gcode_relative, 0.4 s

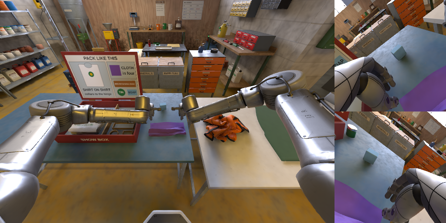R 712 -102 82, 0 1 -100, 100 0 0, 22, tips 15 32 134, 25 69 135, 7 70 135, -12 70 131. L 708 112 82, 0 0 -100, -100 0 0, 22, tips 15 -32 134, 25 -70 135, 7 -70 135, -12 -70 132. Base. Head 0 42. Camera 141 0 649, 74 0 -67, 0 -100 0

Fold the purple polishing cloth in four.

T1 G91 G1 X-54.0 Y0.3 Z9.9 A0.1 B1.1 C0.0 S21.8
T2 G91 G1 X-51.5 Y-0.5 Z10.2 A-0.2 B1.1 C0.1 S22.1
